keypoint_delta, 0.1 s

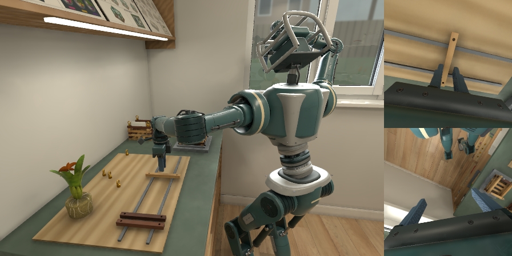R 448 93 1218, 0 100 0, -89 0 -46, 110. L -141 484 838, -1 100 0, 13 0 99, 24. Base. Camera 550, -1 34 94, 100 2 0

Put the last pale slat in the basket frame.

L500522499499501495501500504 B500500500
